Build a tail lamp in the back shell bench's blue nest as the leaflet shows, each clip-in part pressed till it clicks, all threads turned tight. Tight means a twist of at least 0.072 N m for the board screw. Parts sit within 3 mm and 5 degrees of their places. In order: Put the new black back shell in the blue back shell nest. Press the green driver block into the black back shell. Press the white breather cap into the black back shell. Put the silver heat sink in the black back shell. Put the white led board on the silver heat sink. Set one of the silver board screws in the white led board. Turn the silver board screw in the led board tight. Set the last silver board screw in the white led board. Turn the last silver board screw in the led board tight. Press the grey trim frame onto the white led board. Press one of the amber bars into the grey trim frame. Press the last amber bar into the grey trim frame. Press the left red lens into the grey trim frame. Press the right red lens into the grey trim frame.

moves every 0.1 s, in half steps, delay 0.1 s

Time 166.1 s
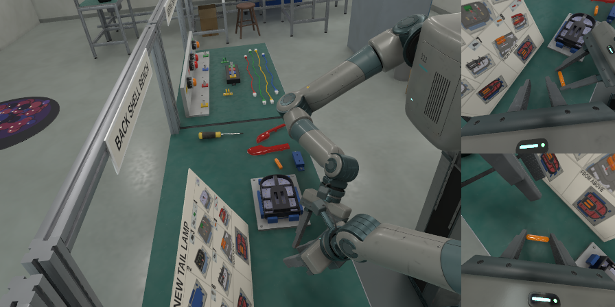C537 R535705397460583462432500573062e544650505 L524687379462581545576500565040e605595296

R458438632502556499500e488484560
R455450641503560500500e487480565
R454462647503560500500e481458567
R455476649501560502500e473432570
R457490648501558502500e473420573
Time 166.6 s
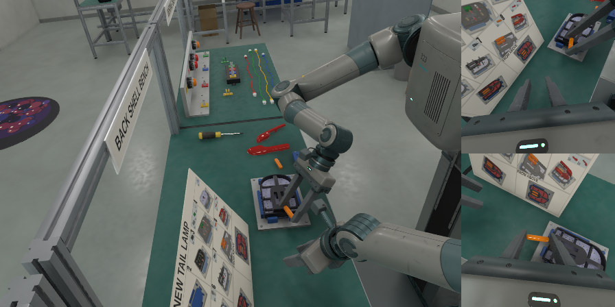C537 R525693426448584482468501595062e541645519 L524687380462581545576500565040e605595296

R460504638502554499500e479428568
R473518594502538499500e487448544
R487528548e494476516
R499522516
hold
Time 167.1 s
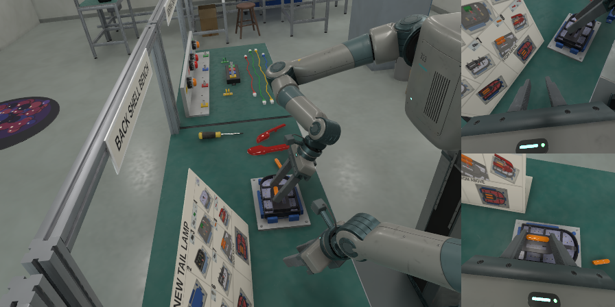C537 R519696448445584499498500600062e537632531 L524687380462581545576500565040e605594296

hold
R501500502
hold
hold
hold
R503500500
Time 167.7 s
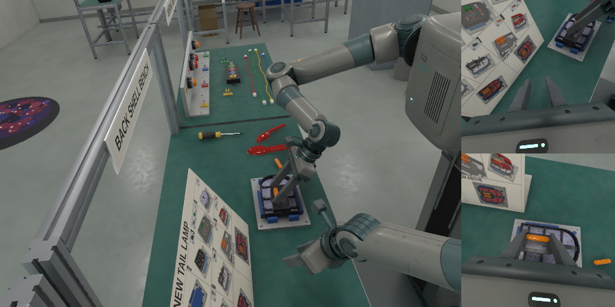C537 R519697448445584499498500600062e537632531 L524687379462581545576500565040e605594296

R503502500
R503506500
R501508502
R502510503
R502510503
hold
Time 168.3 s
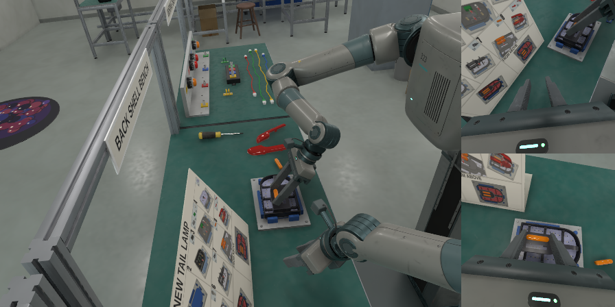C537 R519698447445583499498500600062e538633531 L524687379462581545576500565040e605594296

hold
hold
R501500502500500500510
R501500502500500500506
hold
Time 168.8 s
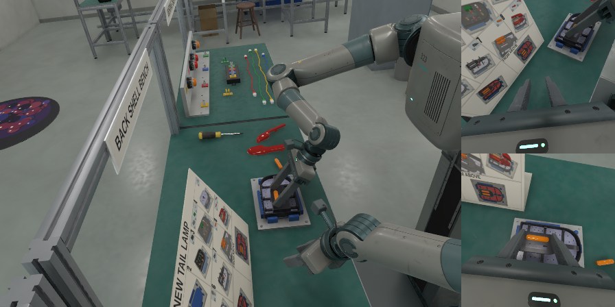C537 R519699448445583499498500600072e538634531 L524687379462581545576500565040e605594296

hold
R503498500
R503482500
R503468500
R501468502
R502482503500500500460
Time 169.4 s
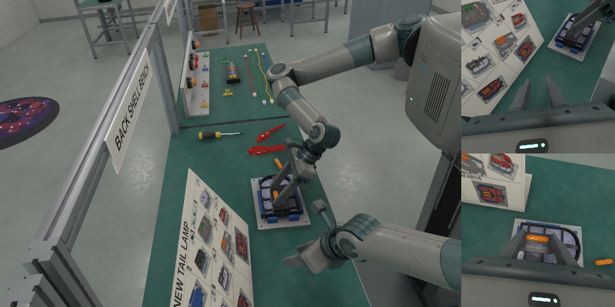C537 R519697447445584499498500600068e538633531 L524687379462581545576500565040e605594296

R500496503500500500460
R498502504500500500460
R497504502500500500473
R500504503
R501510502
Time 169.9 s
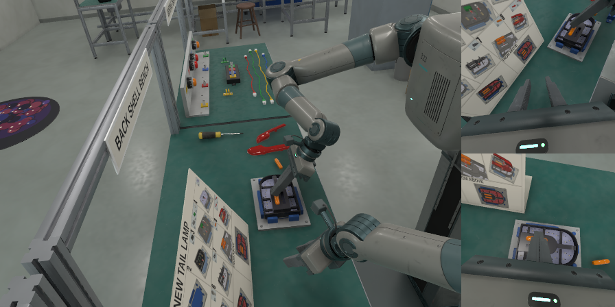C537 R518696448445584499497500600000e537632531 L524687379462581545576500565040e605594296

R504516502
hold
R501506502
hold
hold
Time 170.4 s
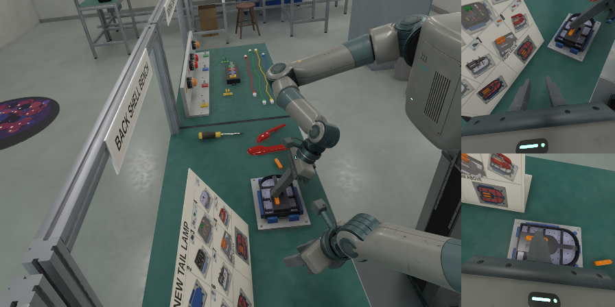C537 R518698448445583499497500600000e538633531 L524686379462581545576500565040e605594296

R501512502
R501516502
R501522502
R502528503
hold
R501528502
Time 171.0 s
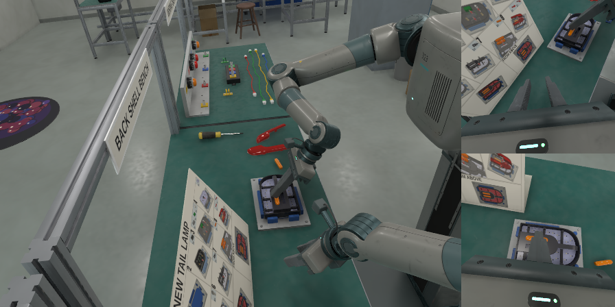C537 R518698448444583499498500600000e538634531 L524686380462581545576500565040e604594296

hold
hold
R504484512499498496500e496482515
R506446530500496493500e491454536
R511434568500494493500e498446577
R521448603500490493519e514454615
